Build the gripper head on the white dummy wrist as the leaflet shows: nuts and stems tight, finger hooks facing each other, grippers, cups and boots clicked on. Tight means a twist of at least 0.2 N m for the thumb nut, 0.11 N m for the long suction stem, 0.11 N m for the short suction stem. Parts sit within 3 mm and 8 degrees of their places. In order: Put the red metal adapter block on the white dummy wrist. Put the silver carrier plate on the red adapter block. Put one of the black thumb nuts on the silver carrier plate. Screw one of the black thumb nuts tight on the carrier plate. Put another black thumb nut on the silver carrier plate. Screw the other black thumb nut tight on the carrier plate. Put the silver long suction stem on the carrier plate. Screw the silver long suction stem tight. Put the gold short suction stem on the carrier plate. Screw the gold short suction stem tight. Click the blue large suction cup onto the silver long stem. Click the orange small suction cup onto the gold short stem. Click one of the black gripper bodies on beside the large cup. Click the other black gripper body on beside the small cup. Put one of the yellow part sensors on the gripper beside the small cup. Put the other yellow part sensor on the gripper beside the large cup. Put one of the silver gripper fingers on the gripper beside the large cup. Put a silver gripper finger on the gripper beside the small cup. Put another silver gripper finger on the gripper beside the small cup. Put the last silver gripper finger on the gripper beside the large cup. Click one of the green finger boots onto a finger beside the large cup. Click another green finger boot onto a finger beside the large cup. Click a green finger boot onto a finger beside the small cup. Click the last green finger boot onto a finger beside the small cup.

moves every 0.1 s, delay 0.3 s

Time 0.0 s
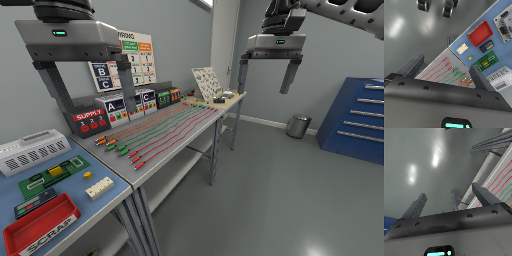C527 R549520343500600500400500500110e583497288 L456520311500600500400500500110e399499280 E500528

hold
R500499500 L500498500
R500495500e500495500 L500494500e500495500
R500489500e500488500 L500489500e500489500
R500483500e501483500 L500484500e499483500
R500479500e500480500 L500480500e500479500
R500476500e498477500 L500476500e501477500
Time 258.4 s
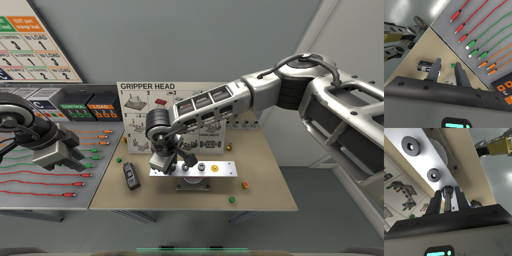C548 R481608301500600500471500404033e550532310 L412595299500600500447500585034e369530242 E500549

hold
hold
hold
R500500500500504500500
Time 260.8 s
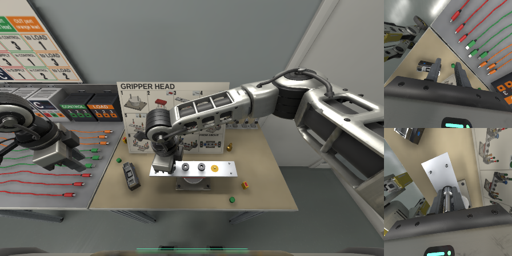C548 R481608301500600500525500597021e551538309 L412595299500600500447500585034e369530242 E500549

R500500500500555500500
R500500500500555500500
R500500500500555500500
R500500500500554500500
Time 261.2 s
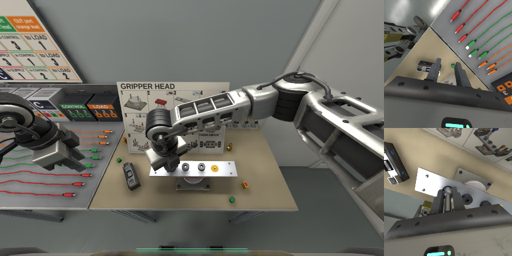C548 R481608301500600500588500547021e552540309 L412595299500600500447500585034e369530242 E500549

R500500500500554500500
R500500500500555500500
R500500500500555500500
R500500500500551500500
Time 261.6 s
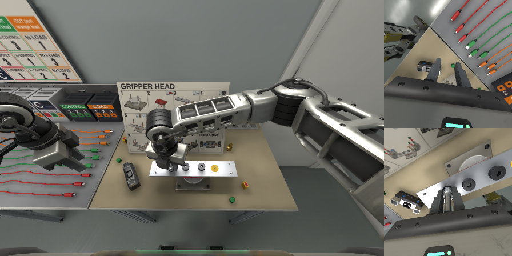C548 R481608301500600500595500468021e553544308 L412595299500600500447500585034e369530242 E500549

R500500500500532500500
R500500500500512500500
hold
hold
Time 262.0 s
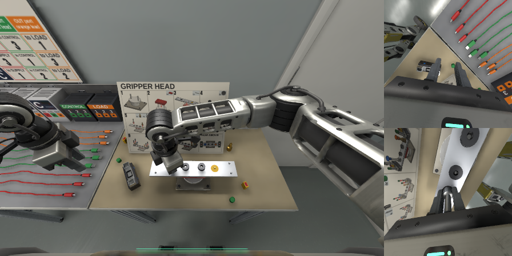C548 R481608301500600500543500410021e553548307 L412595299500600500447500585034e369530242 E500549

R500500500500500500514
R500500500500500500512
hold
hold
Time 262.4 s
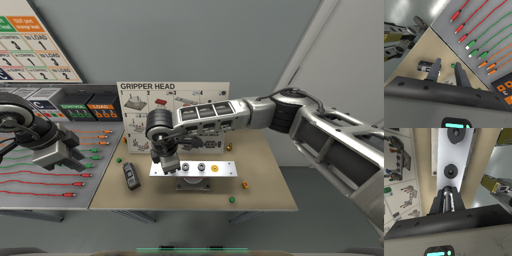C548 R481608301500600500533500405021e553548307 L412595299500600500447500585034e369530242 E500549

R500500500500496500500
R500500500500479500500
R500500500500461500500
R500500500500452500500
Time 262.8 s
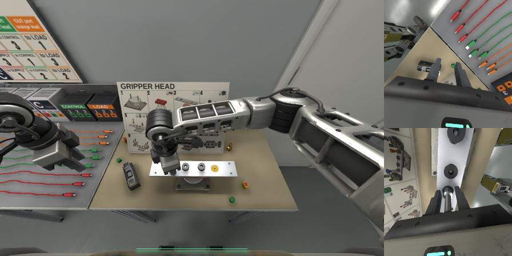C548 R481608301500600500533500405033e553548307 L412595299500600500447500585034e369530242 E500549

R500500500500450500500
R500500500500450500500
R500500500500450500500
R499499500500450500500
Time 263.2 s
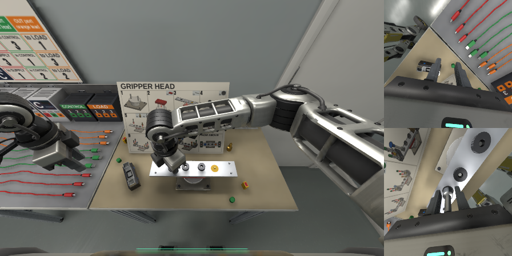C548 R482608301500600500573500432033e553546308 L412595299500600500447500585034e369530242 E500549

R500500500500450500500
R500500500500451500500
R500500500500451500500
R500500500500450500500
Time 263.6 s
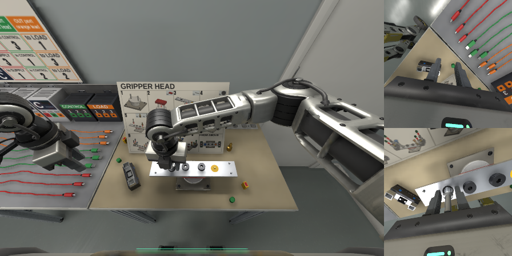C548 R481608301500600500600500500033e552543308 L412595299500600500447500585034e369530242 E500549

R500500500500450500500
R500500500500450500500
R500500500500454500500
R500500500500471500500
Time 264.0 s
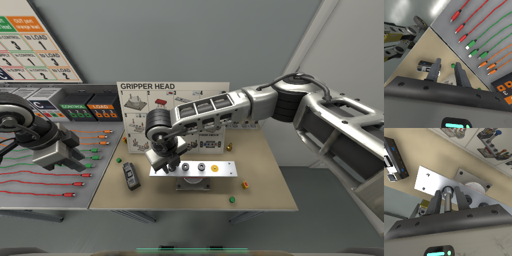C548 R481608301500600500573500568033e552540309 L412595299500600500447500585034e369530242 E500549

hold
hold
R500500500500500500467
hold
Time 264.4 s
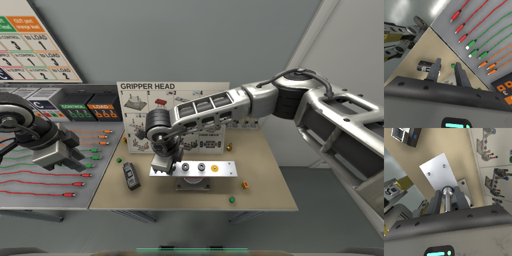C548 R481608301500600500520500598033e551538309 L412595299500600500447500585034e369530242 E500549

hold
hold
R500500500500504500500
R500500500500523500500e501499500
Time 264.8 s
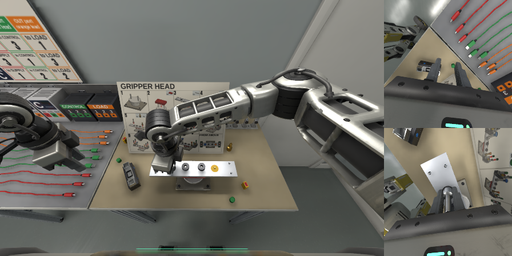C548 R481608301500600500518500598021e551538309 L412595299500600500447500585034e369530242 E500549

R500500500500544500500
R500500500500554500500
R500500500500555501500
R500500500500555500500
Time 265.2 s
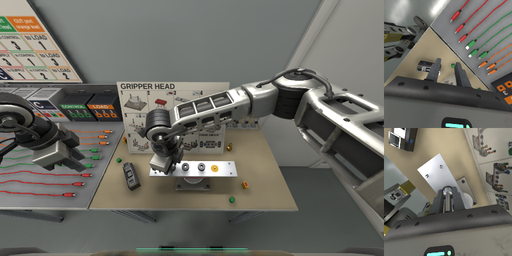C548 R481608301500600500541500591021e551538309 L412595299500600500447500585034e369530242 E500549

R500500500500556500500
R500500500500556500500
R500500500500556500500
R500500500500555500500
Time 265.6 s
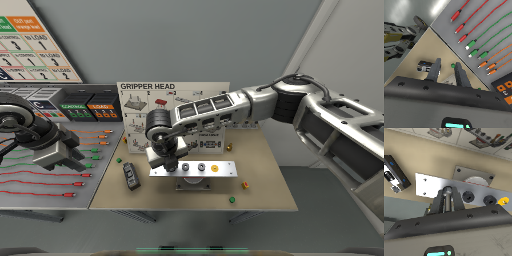C548 R481608301500600500595500532021e552541309 L412595299500600500447500585034e369530242 E500549

R500500500500552500500
R500500500500533500500
R500500500500513500500
hold
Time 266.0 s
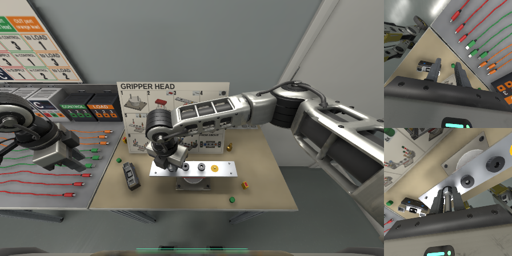C548 R481608301500600500588500452021e553544308 L412595299500600500447500585034e369530242 E500549

hold
R500500500500500500514
R500500500500500500510
hold
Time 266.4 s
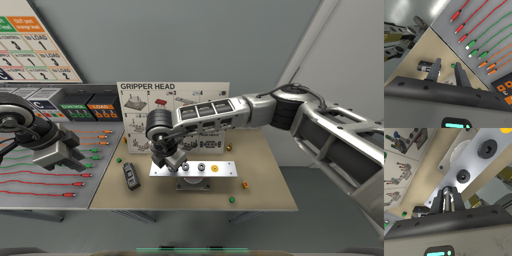C548 R481608301500600500577500436021e553546308 L412595299500600500447500585034e369530242 E500549

hold
hold
hold
R500489500
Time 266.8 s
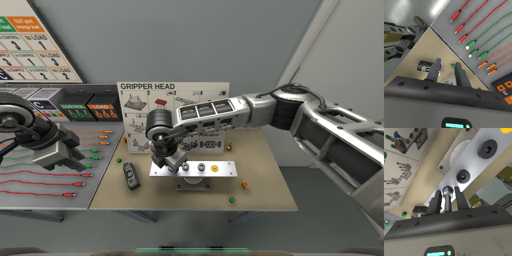C548 R481608301500600500577500436031e553546308 L412595299500600500447500585034e369530242 E500549

R500478500
R500471500
R501467500
R505460503500495500500e505475503
R512456506501489499500
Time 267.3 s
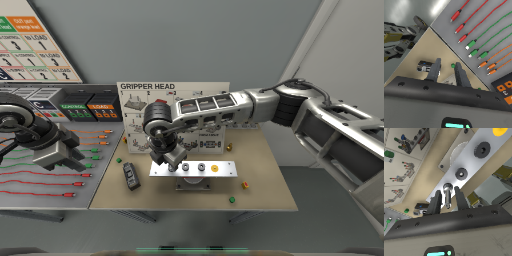C548 R482602301500600500577500436031e553543308 L412595299500600500447500585034e369530242 E500549

R524464512501481499500
R533476516501474499500
R537487519502472499500
R536494518502472499512
